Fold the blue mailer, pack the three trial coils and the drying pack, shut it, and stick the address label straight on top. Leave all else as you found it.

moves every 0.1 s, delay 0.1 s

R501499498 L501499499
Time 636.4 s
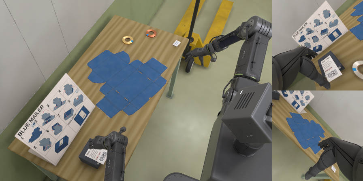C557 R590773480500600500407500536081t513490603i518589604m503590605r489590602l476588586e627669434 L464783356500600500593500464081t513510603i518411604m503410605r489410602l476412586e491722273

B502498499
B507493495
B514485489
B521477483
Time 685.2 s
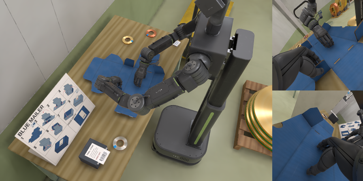C557 R515831487500600499455499411070t512498605i518580605m503580604r489581602l477580590e582781553 L477818466515599502453509412017t513475604i518446605m503446605r489445602l476444592e510757399

Rm500501501
hold
Rm499502502
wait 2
L500500501
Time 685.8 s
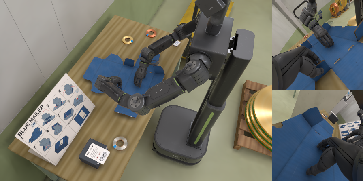C557 R515831487499600499455499411070t513498605i518580605m504580605r489581602l477580590e582781553 L477818467515599502453509412016t512475604i518446605m503446605r489445602l476444592e509757399

Rt500501500
Rm499503502
hold
hold
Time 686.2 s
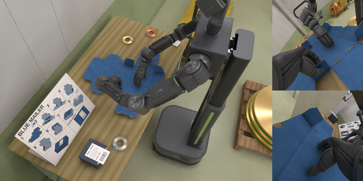C557 R515831487499600499455498411070t513498604i518580605m504580605r489581602l477580590e582781553 L477818467515599502453509412016t512475604i518446605m503446605r489445602l476444592e509757399

L501499500501500502500t500495500i500505500m500504500r500505500l500505500
Rm499504501 L503498501501500504500
L503499500501500504500i500506500m500505500r500505500l501505500
L503500500501500504500t500496500i500506500m500505500r500505500l501505500
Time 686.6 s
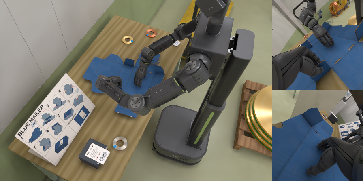C557 R515831487499600498455498411070t513498604i518580605m504580605r489581602l477580590e582781554 L477818467512599503453508412009t512471604i518451606m503450605r489450602l476448592e510758398

L504501499502500506500t500496500i500506500m500505500r500505500l500505500
L506500498503500509500t500496500i500506500m500505500r501506500l500505500
Rm498504501 L509500497505500512500t500501500i500502499m500505500l500505500
L512500497506501514500t502490496i499507497m500501499r500506500l500506500e510497473
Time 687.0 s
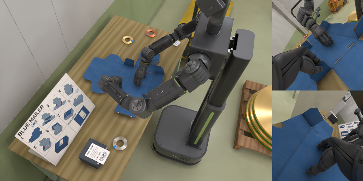C557 R515831487499600499455498411070t513498604i518580605m504580605r489581602l477580590e582781554 L479818467502600506452506412001t512470605i518456606m503456605r490456602l477455592e512758392

Rm498505500 L514500496506501516500t503478490i499511495m501503497
L515501495506500518500t505468483i499513493m501504496
L515502495507500519500t505470485
L516503496507500519500i499516492m500504498r501505498l500501500
